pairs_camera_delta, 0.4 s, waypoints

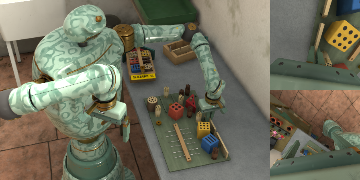R -82 125 1069, 1 74 67, -91 -27 31, 110. L 349 136 1667, 2 74 67, -98 16 -15, 6. Base. Camera 1262, -2 -74 -67

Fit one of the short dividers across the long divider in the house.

R: position x=-1 y=+0 z=+0 | L: position x=+0 y=-7 z=-7 rotation rx=+0.3 ry=+0.1 rz=-0.5 grip=-6 | base forward=+0 left=+0 turn_left=+0.0
